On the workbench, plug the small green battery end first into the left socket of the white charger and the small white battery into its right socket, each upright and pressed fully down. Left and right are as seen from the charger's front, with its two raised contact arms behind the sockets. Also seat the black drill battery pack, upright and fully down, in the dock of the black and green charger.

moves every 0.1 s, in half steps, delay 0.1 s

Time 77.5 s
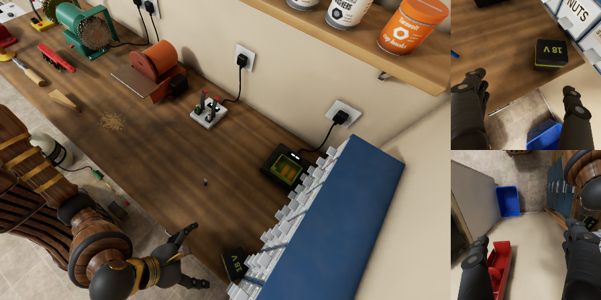C561 R439598200500600500563500578126t500425645i523574647m500574647r477574647e362570221 L491664256560577522535500406126t500576645i523426646m500427647r477426646e402668288

L524520474499508481500t500489499i500512500m500512500r500512500
L532524468500508477500t500492499i500511500m500511500r500511500
L537526468500510472500t500493499i500505500m500504500r500505500
L538526473500510472500t500494500i500505500m500504500r500505500
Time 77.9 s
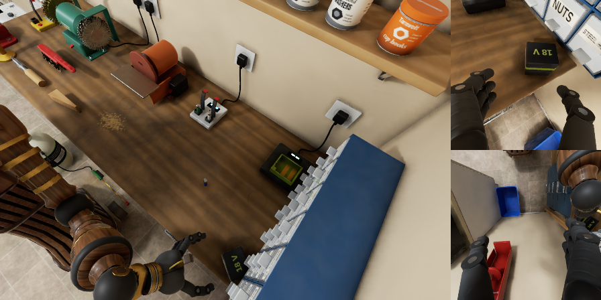C561 R439598200500600500563500578126t500425645i523574647m500574647r477574647e361569221 L497668251570569519530496405105t500564645i523440647m500441647r477440647e398670288

L542526483500510477500t500498500i500501500m500501500r500501500
Re501506498 L551522495499506486500t500493502i500507501m500508501r500507501
L554522506t500498500i500502500m500502500r500501500
L550518513t500497500i500502500m500501500r500502500
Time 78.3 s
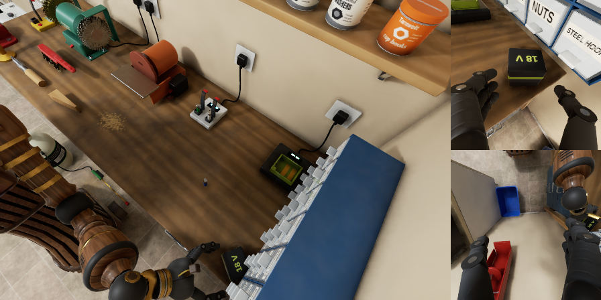C561 R439598200500600500563500578126t500425645i523574647m500574647r477574647e361569221 L506673247581557515524492403097t500559646i523445647m500445647r477445647e398671290

L542512515t500485500i500507500m500506500r500507500
L531508513t500500499i500500499m500499500r500500499
L520504509t500502499i500497500r500497500
L509502505
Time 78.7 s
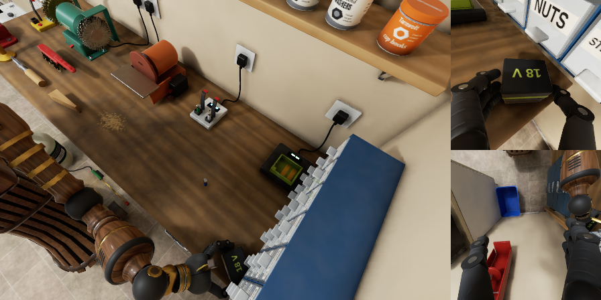C561 R439598200500600500563500578126t500425645i523574647m500574647r477574647e361569221 L516676250581556515523491403083t500550646i523450647m500449647r477450647e405669293

R500500500 Lm500498499
hold
hold
hold
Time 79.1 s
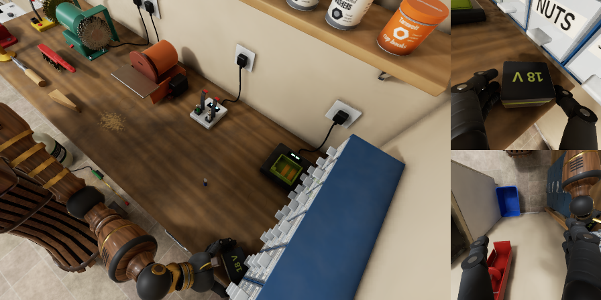C561 R439598200500600500563500578126t500425645i523574647m500574647r477574647e361570221 L517677250581556514523491403092t500556645i523445647m500446647r477445647e406668294

hold
L498498499
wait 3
Lt500492500i500505500m500507501r500506500
Lt500486500i500511500m500513501r500511500
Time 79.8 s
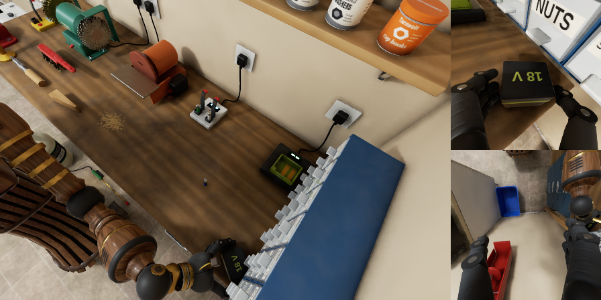C561 R439598200500600500563500578126t500425645i523574647m500574647r477574647e362570221 L517677250581556514523491403093t500556645i523445647m500445646r477445647e406668294

Lt500488500m500512500r500511500
Li500511500m500511500r500511500
Lt500500499i500504500m500498500r500504500
Lt500504500i500500499m500501500r500501500
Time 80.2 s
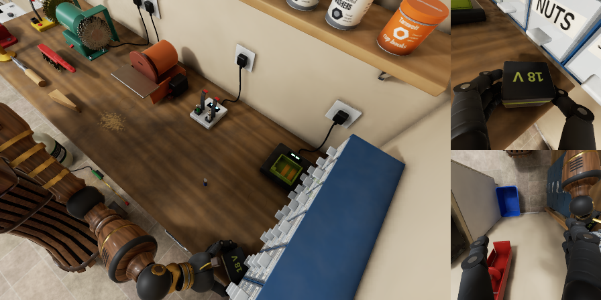C561 R439598200500600500563500578126t500425645i523574647m500574647r477574647e362570221 L517677250581556515523491403072t500546645i523456647m500456647r477456647e406668294

Re495488501 L498498499t500489499i500506499m500507499r500506499
L499498497t500474497i500512499m500516498r500513499
L492494502t500467494i500517498m500518498r500516498
L476486514t500470495i500517498m500518498r500517498
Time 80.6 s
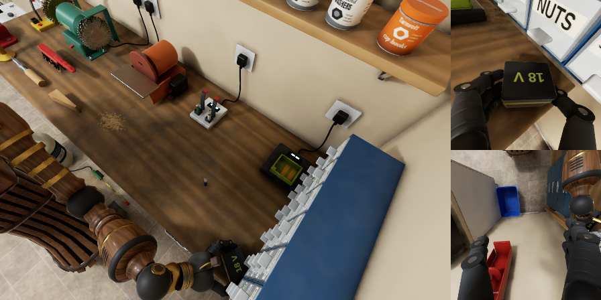C561 R439598200500600500563500578126t500425645i523574647m500574647r477574647e361569221 L517677250581556515523491403070t500545645i523457646m500457647r477457647e406668294

L476476534t500467493i500523497m500524497r500523497
L499466562498500503500
L526462584498500508500
R500498504 L541464597499500511500
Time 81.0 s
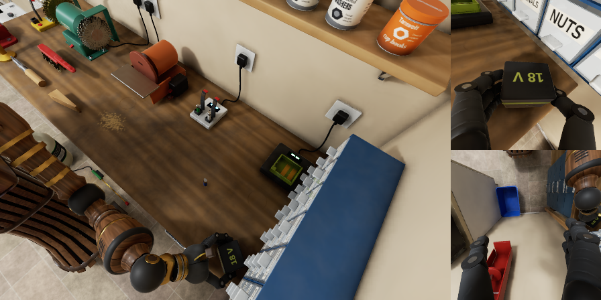C561 R439598200500600500563500578126t500425645i523574647m500574647r477574647e361569221 L514673257580558514523491403069t500544645i523458647m500458647r477457647e405672299

L546468598499500511500
L546468598498500512500
L535472587499508511500
L518486566498526503500
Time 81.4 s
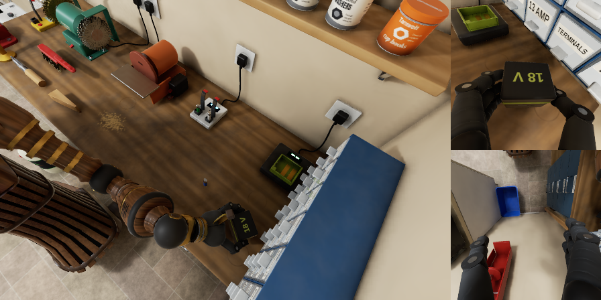C561 R439598200500600500563500578126t500425645i523574647m500574647r477574647e361568222 L524667278575565513524492403069t500544645i523458647m500458647r477458647e417668315

R497498501 L506500542497544498500
L501502531498552496500
L498502527498556496500
L496506523496556495500
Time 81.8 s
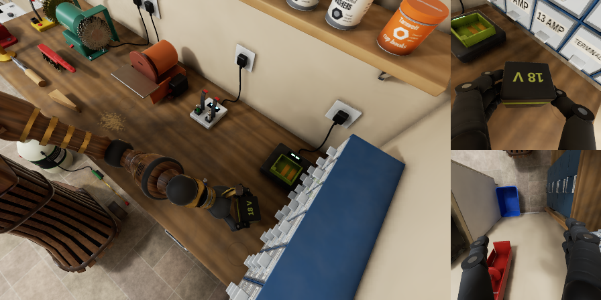C561 R439598200500600500563500578126t500425645i523574647m500574647r477574647e361569221 L527666288575565491496490401069t500544645i523458647m500458647r477458647e421667339

L494506522496556495500
L494506522496556495500
R497498501 L497506521496556495500
R500502500 L500510521496556495500
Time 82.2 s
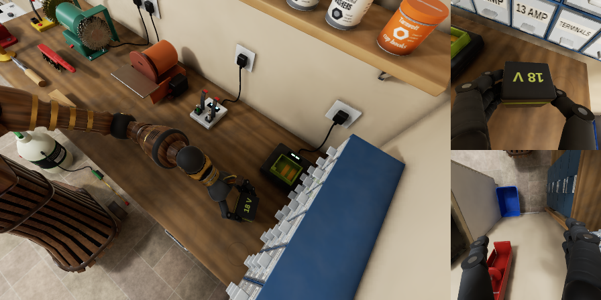C561 R439598200500600500563500578126t500425645i523574647m500574647r477574647e361569221 L526668292566563459455489411069t500544645i523458647m500458647r477458647e421661362

L500510521496556495500
L499508522496554495500
L500506521496554495500
R498496499e500506500 L500508516496554495500
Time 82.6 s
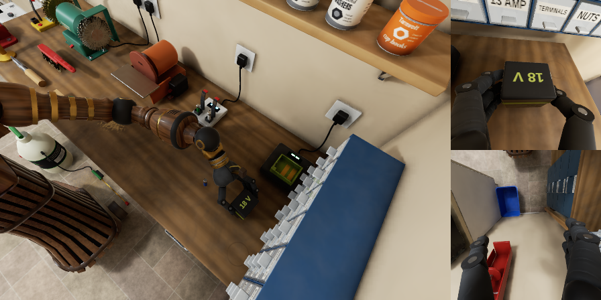C561 R439598200500600500563500578126t500425645i523574647m500574647r477574647e361569222 L525671296546560434423489437069t500544645i523458647m500458647r477458647e423653371

Re501508498 L499508511496552495500
R499500497e499504502 L499508509498544496500
Re497502498 L497512505498532496500
L495516504499516497500
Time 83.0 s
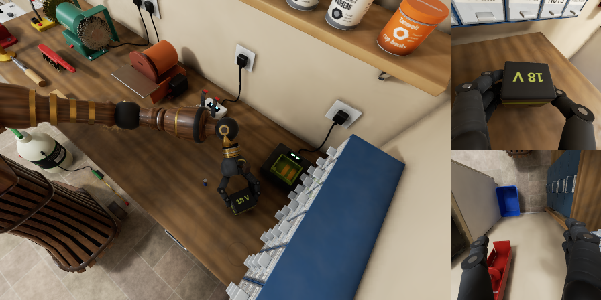C561 R440598200500600500563500578126t500425645i523574647m500574647r477574647e361569221 L525673299519556420405490470069t500544645i523458647m500458647r477458647e430649361

L495516504
L498510503
hold
L499500502
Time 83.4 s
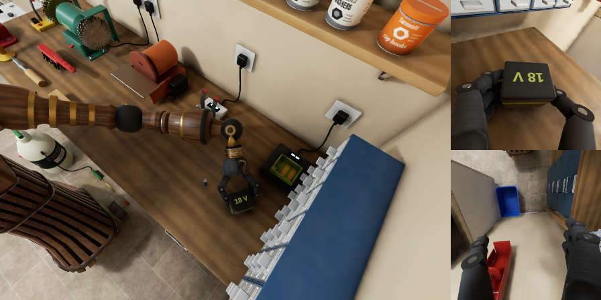C561 R439598200500600500563500578126t500425645i523574647m500574647r477574647e362570221 L525677300514556418403491477069t500544645i523458647m500458647r477458647e431648358

hold
hold
hold
L500502500t500480497i500513498m500514498r500513498
Lt500497500i500502500m500502500r500502500
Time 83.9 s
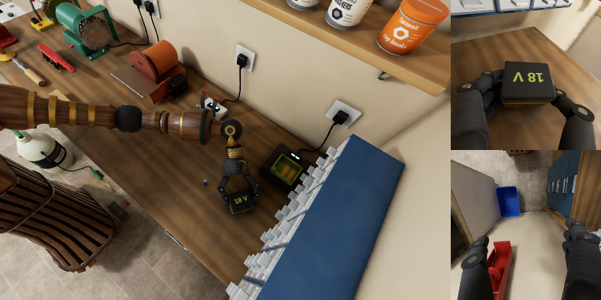C561 R439598200500600500563500578126t500425645i523574647m500574647r477574647e362570221 L525677300515556418403492477069t500544645i523458647m500458647r477458647e431648358

Lt500501500i500499500m500499500r500499500
Lt500502500i500497500m500497500r500498500
Lt500502500i500496500m500496500r500497500
Lt500505500i500494500m500494500r500494500
Lt500510500i500491500m500491500r500490500
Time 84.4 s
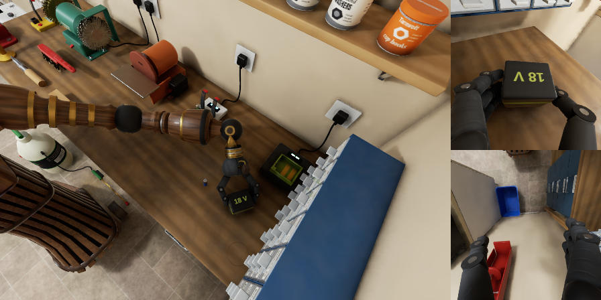C561 R439598200500600500563500578126t500425645i523574647m500574647r477574647e362570221 L525677300515556418403491477075t500548644i523455647m500455647r477455647e431648358

Lr500492500
Lt500505500
Lt500501500
hold
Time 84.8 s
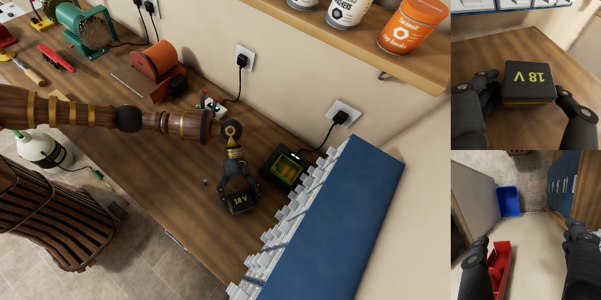C561 R439598200500600500563500578126t500425645i523574647m500574647r477574647e362570221 L525677300514556418403491477092t500556645i523447647m500447647r477446647e431648358

hold
L497492505
L493474517
L490456526502496501500
L490446526503488502500
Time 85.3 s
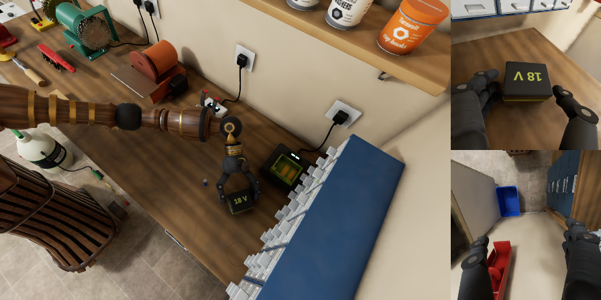C561 R439598200500600500563500578126t500425645i523574647m500574647r477574647e362570221 L524674302515556419403491476091t500556645i523447647m500446647r477446647e431648360

L490452517509476505500
L493468500515460506500
L496482486518448508500
L500488479520442509500
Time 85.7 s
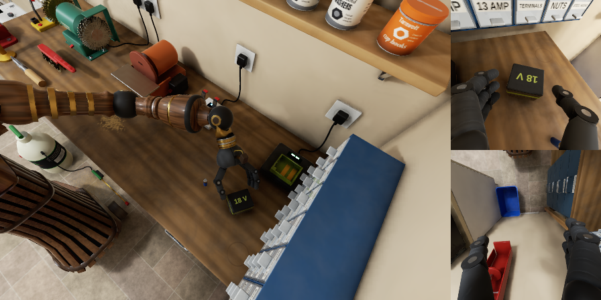C561 R439598200500600500563500578126t500425645i523574647m500574647r477574647e362570221 L523665304530564429412491454092t500556645i523447647m500446647r477446647e426646372

L501488478521442507500
L500490477521440507500
L498490476521438507500
L493492475517436503500
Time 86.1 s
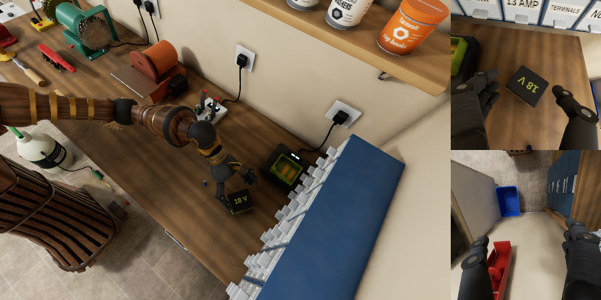C561 R439598200500600500563500578126t500425645i523574647m500574647r477574647e362570221 L523664300551575459441496419092t500556645i523447647m500446647r477446647e425651368

L488494477513436498500
L480498479510434494500
L472498480508434491500
L468500479509434489500
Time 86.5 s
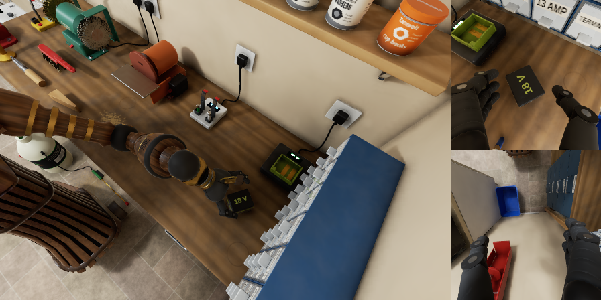C561 R439598200500600500563500578126t500425645i523574647m500574647r477574647e362570221 L520663296565576494485504401092t500556645i523446647m500446647r477446647e425661348

Re492486502 L471502479509436489500
Re494488503 L478504478508442491500
L485508482507452492500
L490518490506468494500
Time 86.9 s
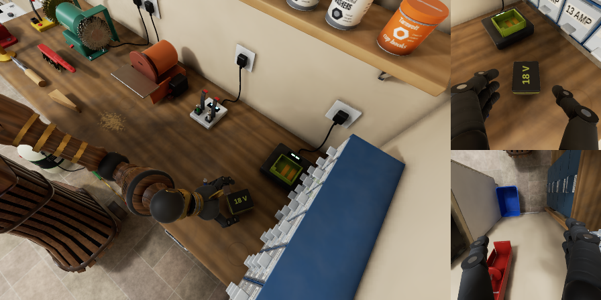C561 R439598200500600500563500578126t500425645i523574647m500574647r477574647e361569221 L515663293566570527530508405092t500556645i523446647m500446647r477446647e419668324

L496524495504482498500
L499516502
hold
R499500502
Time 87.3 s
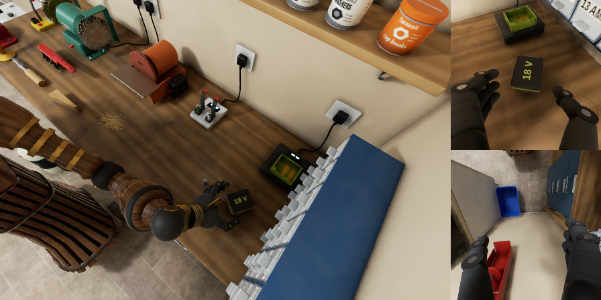C561 R439598200500600500563500578126t500425645i523574647m500574647r477574647e362569221 L514666292564568536541509409092t500556645i523446647m500446647r477446647e417668315

hold
hold
L512516507t500495501i500504500m500504500r500504500
Re500500500 L523534513t500495501
